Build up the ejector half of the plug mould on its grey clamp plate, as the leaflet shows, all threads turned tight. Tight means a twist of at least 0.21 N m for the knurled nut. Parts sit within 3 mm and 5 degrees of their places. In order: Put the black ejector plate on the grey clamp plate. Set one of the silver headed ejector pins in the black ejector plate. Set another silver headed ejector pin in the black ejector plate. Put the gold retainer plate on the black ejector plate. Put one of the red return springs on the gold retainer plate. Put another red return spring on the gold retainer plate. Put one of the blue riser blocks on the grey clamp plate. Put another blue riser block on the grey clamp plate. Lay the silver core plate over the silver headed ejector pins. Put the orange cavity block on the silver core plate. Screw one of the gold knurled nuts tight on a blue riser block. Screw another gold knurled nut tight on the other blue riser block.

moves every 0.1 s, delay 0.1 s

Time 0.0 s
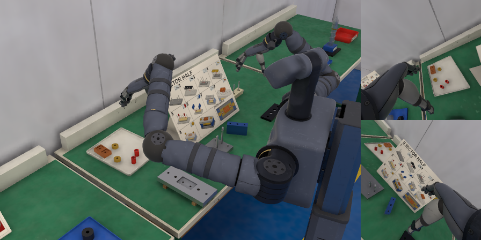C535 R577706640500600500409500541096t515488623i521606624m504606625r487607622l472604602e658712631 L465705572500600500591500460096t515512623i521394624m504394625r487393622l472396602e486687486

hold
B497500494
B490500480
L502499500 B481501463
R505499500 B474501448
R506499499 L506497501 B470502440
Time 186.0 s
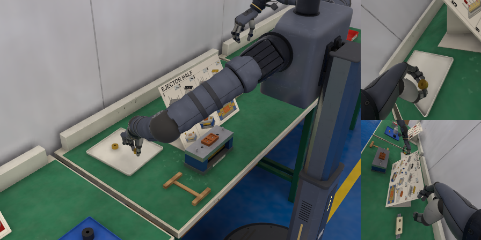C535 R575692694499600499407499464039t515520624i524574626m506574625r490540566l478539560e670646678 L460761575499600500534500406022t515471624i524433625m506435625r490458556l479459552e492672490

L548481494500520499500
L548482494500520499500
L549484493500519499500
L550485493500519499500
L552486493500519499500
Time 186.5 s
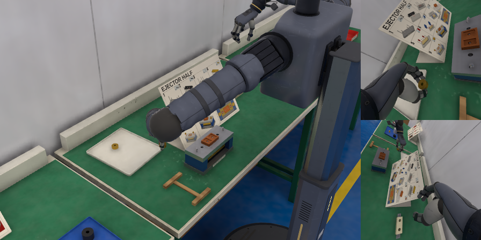C535 R575692694499600499407499464039t515520624i524574626m506574625r490540566l478539560e670646678 L487751572499600500499500400022t515471624i524433625m506435625r490457556l478458551e493663480

L553485493500519499500
L553486492500517499500
L551487493500515499500
L538496495500511499500
L520509497
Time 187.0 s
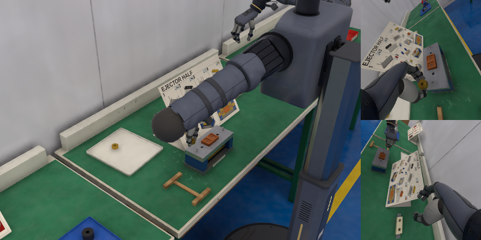C535 R575692694499600499407499464039t515520624i524574626m506574625r490540566l478539560e670646678 L515743568500600500468500405022t515471624i524433625m506435625r490457556l478458551e494660476

L507513499500502500500
L501507500500501500500
hold
hold
hold
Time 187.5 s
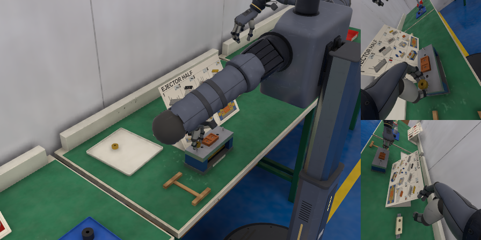C535 R574692694499600499407499464039t515520624i524574626m506574625r490540566l478539560e670646678 L518747568500600500465500406022t515471624i524433625m506435625r490457556l478458551e495662476

L500501500500500499500
L499503500501500498500
L499504500501500498500
L499505500501500499500
L501505500501500499500
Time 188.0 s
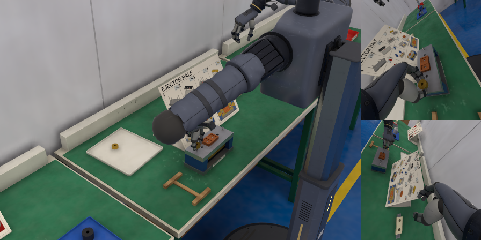C535 R575692694499600499407499464039t515520624i524574626m506574625r490540566l478539560e670646678 L517749568502600501465502406022t515471624i524433625m506435625r490457556l478458551e495663477

L501505500
L500505500
L500505500
L500504500
L501504500
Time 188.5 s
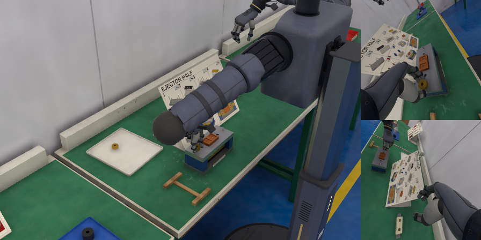C535 R575692694499600499407499464039t515520624i524574626m506574625r490540566l478539560e670646678 L517751568503600502465503406022t515471624i524433625m506435625r490457556l478458551e495664477

L501503500
hold
L500500500
hold
hold
hold
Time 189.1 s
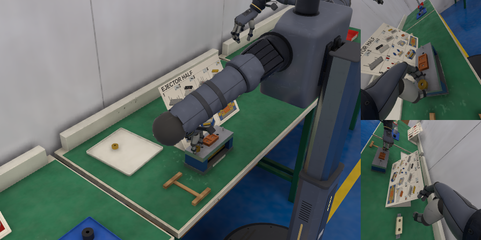C535 R574692694499600499407499464039t515520624i524574626m506574625r490540566l478539560e670646678 L517753568503600502465503406022t514471624i524433625m506435625r490457556l478458551e495665478

L501500499500513500500e489492511
L500500499500526501500t503487497m500507498
L500500500500530501500
L501500499501535500500
L501500499502545500500
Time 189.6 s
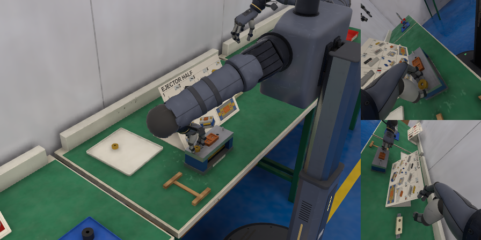C535 R574692695499600499407499464039t515520624i524574626m506574625r490540566l478539560e670646678 L517753568502600501434502425022t516471624i524433625m506435625r490457556l478458551e490663484

L501499499502543500500
L500499499500523500500
hold
L501499498500501500500t500487496
hold
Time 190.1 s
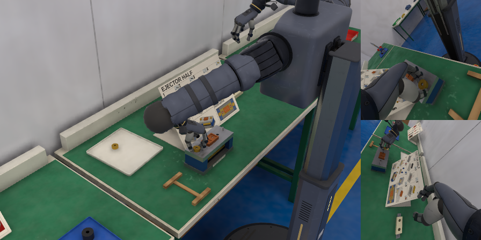C535 R574693695499600499407499464039t515520624i524574626m506574625r490540566l478539560e670646678 L517753568503600501407503464022t516471624i524433625m506435625r490457556l478458551e487666494

hold
L506500501499499502500t501492498i500504499m500504498
L511499504499499503500t501499500i500501500m500501500
L506499514t501500500i500497500m500498500e496501514
L498499523500500501500t501498500i500494501m500495501
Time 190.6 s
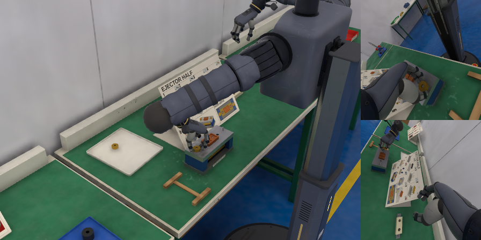C535 R574692694499600499407499464039t515520624i524574626m506574625r490540566l478539560e670646678 L519753569500600500407500464027t515478625i524435625m506437625r490457556l478458551e487666494

L486499516t500497499i500494500m500494500
L479500499t500501499m500495500
L488500482i500499500r500501502l500501501
L503500472r500502506l500502505
L511501467m500499500r500502504l500501504
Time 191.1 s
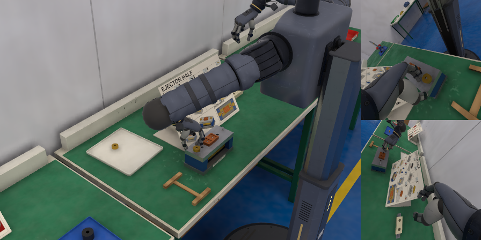C535 R575693695499600499407499464039t515520624i524574626m506574625r490540566l478539560e670646678 L514752570500600501407500464036t515477624i523423626m506429625r490458557l478459551e486666497

L512501469i501509499
L517502483m501506499r500500502l501500502
L520501503i500501500m500505499l501501502
L511500519i500499500m500501500r500501503l501501503
L497499528r500501503
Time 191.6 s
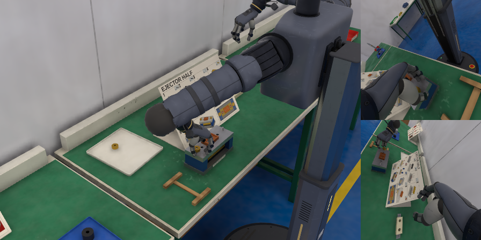C535 R574692694499600500407499464039t515520624i524574626m506574625r490540566l478539560e670646678 L522753562500600501407500464033t515478624i524430625m506429625r490459562l479461557e488664489

L489499531r500501503l500500502e494506526
L487499529t495498500r500500502e494504525
L482500515t493494499l500500501
L478500497t498497500
L489500482
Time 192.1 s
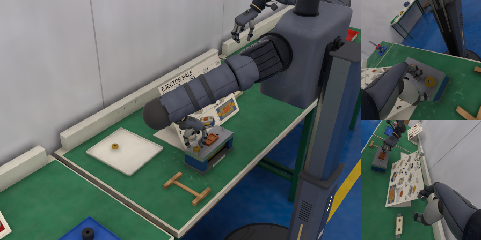C535 R574693695499600499407499464039t515520624i524574626m506574625r490540566l478539560e670646678 L515753574500600500407500464034t514478624i524429625m506429625r490460565l479461559e486667500

L504500472t501500500
L512501466
L512501468i500508499
L517502482
L520501502i500501500m500505499
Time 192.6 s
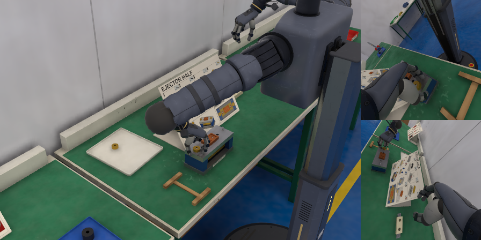C535 R575692694499600499407499464039t515520624i524574626m506574625r490540566l478539560e670646678 L518753561499600501407500463034t515477624i524429625m506427626r490460566l479461559e488664489

L511500518i500499501m500501500
L497500528e494506524
L490500531
L487499529
L482500515t494494500
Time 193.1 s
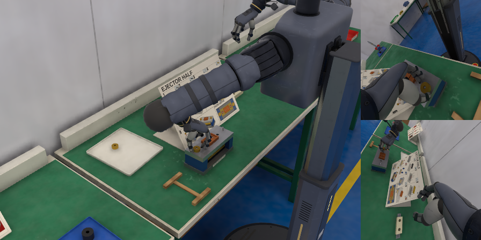C535 R575692694499600499407499464039t515520624i524574626m506574625r490540566l478539560e670646678 L519753572499600500407500463038t518482625i524429626m506429625r490460566l479461559e487667496

L478500497t498497500
L489500482t500499500
L504500472
L512501466i501502499
L513501468i501508499
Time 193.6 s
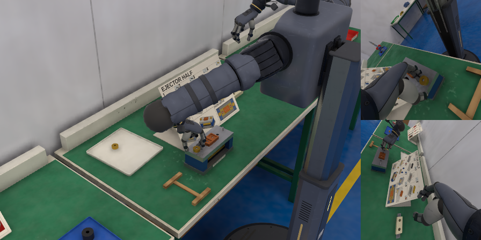C535 R575693695499600499407499464039t515520624i524574626m506574625r490540566l478539560e670646678 L515753567500600501407500463038t515477624i524423626m506426626r490460566l479461559e487666494

L517501482i500505499
L520501502i500501500m500505499e499502504
L511500518m500501500e495505517
L497499528i500499500
L490500531
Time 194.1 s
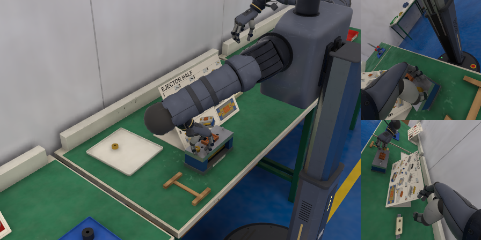C535 R574692694499600499407499464039t515520624i524574626m506574625r490540566l478539560e670646678 L522753566500600500407500464033t516478624i524429625m506429625r490460566l479461559e488665492

L487499529
L482500515t493493499
L478500497t498497500
L489500481
L504500472t501501500
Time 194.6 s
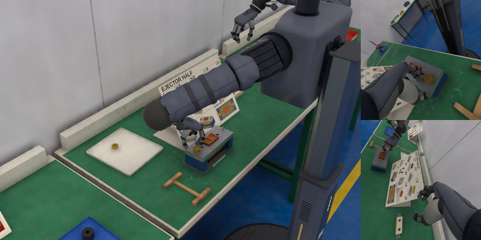C535 R575693695499600499407499464039t515520624i524574626m506574625r490540566l478539560e670646678 L513753573500600501407500464033t514477624i524429625m506429626r490460566l479461559e486667499

L512501467
L512501468i501508499
L517502481
L521501501i500501500m500505498e499502505
L511500518m500501499
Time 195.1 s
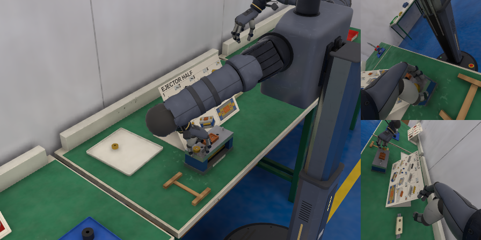C535 R575692694499600500407499464039t515520624i524574626m506574625r490540566l478539560e670646678 L521753561500600501407500463034t515478624i524429625m506429626r490460566l479461559e489664488

L496500529
L490500531
L487499529t496498500
L482500515t495493499
L479500496
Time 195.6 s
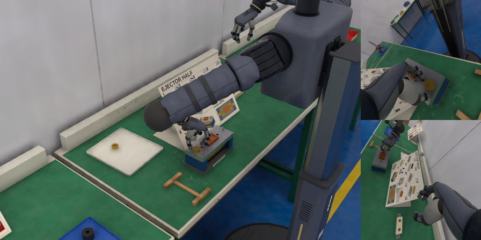C535 R574692694499600499407499464039t515520624i524574626m506574625r490540566l478539560e670646678 L517753575500600501407500464035t515479625i524429625m506429625r490460566l479461559e487668499

L490500481t500499500
L504500472
L511501467
L511501468i500507499e504489478
L517502482i500504499
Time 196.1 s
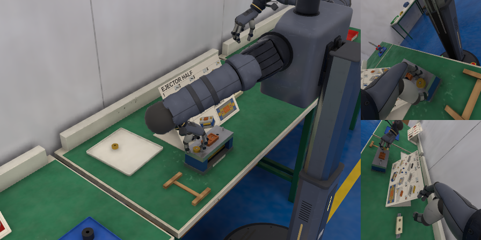C535 R575693695499600499407499464039t515520624i524574626m506574625r490540566l478539560e670646678 L517753564500600501407500463037t515478624i524428625m506423626r490460566l479461559e488665491

L520501502i500501500m500505499
L511500518i500499500m500501500
L498499528
L490499531
L487499529m500499500
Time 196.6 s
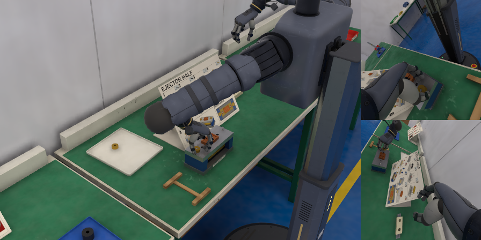C535 R575692694499600499407499464039t515520624i524574626m506574625r490540566l478539560e670646678 L521753569499600500407499463038t521482625i524429625m506429625r490460566l479461559e488667494

L482500515t494493499
L478501496
L489500481t500499500
L504500472t501500500
L511501467
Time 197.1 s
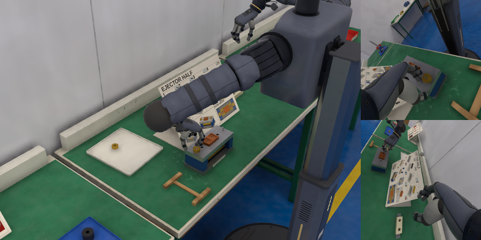C535 R575693695499600499407499464039t515520624i524574626m506574625r490540566l478539560e670646678 L514753570500600501407500463036t514477624i523423626m506428625r490460566l479461559e487667497

L512501469i501508499e504490478
L518501482i500505500m501506499e502495490
L520500502i500501500m500505499e500503504
L511500518m500501500e497507515
L497500525
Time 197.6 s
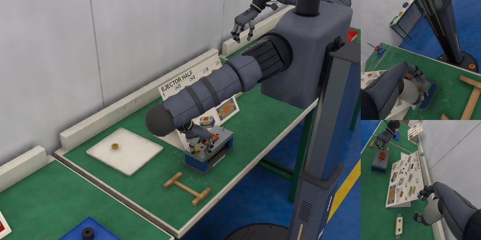C535 R574692694499600500407499464039t515520624i524574626m506574625r490540566l478539560e670646678 L522753563500600501407500464033t515477624i524429625m506429625r490460566l479461559e489665489

L489500516
L487500504t496499500
L492500499t495498499
hold
hold
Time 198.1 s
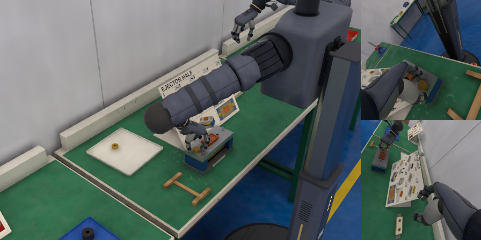C535 R574692694499600499407499464039t515520624i524574626m506574625r490540566l478539560e670646678 L518753568500600501407500464034t515478624i524429625m506429625r490460566l479461559e487666494

L500499500t500500501
L501500500
L505500502t501500500
L508500506499500499500
L502499516
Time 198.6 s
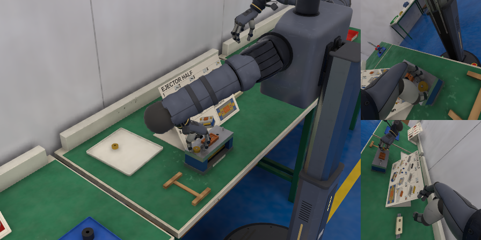C535 R575692694499600499407499464039t515520624i524574626m506574625r490540566l478539560e670646678 L519753568500600500407500464035t515479625i524429625m506429625r490460566l479461559e487667494

L493499523
L484500514t499495499
L479500497t499498500
L489500481
L503500472
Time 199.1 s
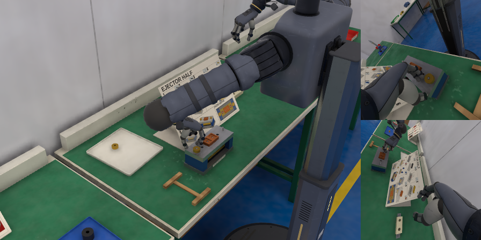C535 R575693695499600499407499464039t515520624i524574626m506574625r490540566l478539560e670646678 L513753573500600500407500464034t515478624i524429625m506429625r490460566l479461559e487668499

L511501466e504489475
L512501467i501508499
L517502482i500505500m501506499
L521501502i500501500m500506499
L511500519m500501500
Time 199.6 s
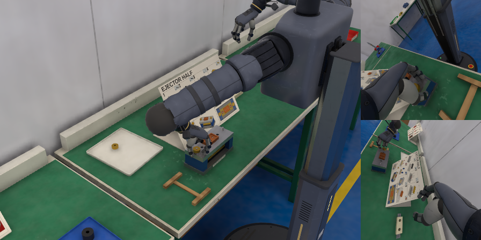C535 R575692694499600500407499464039t515520624i524574626m506574625r490540566l478539560e670646678 L521753561500600500407500463033t515477624i524430625m506428625r490460566l479461559e489664489

L496500525500500500500i500499500
L488500516
L487500504501497500500
L492501498500479500500
L497501497500461500500
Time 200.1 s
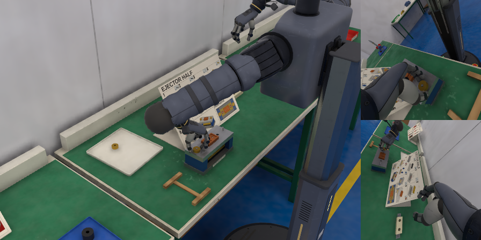C535 R574692695499600499407499464039t515520624i524574626m506574625r490540566l478539560e670646678 L518754568500600500409500458034t515478624i524429625m506429625r490460566l479461559e488667494

L500500498500458501500e507489473
L501499499500463501500e509494477
L501499500501465500500e517506475
L501500500501466500500e524515472
L501500500500467500500
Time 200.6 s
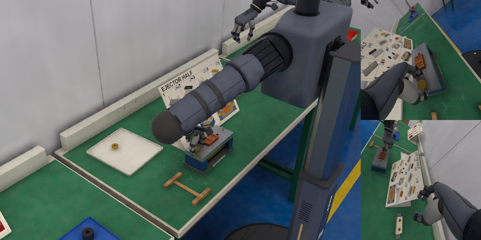C535 R575692694499600499407499464039t515520624i524574626m506574625r490540566l478539560e670646678 L518754568500600499460500408034t515478624i524429625m506429625r490460566l479461559e493665480

L500500499500466500500e527520479
L500500500500463501500
L500500500500459501500
L499499500500455501500
L499500500500452501500
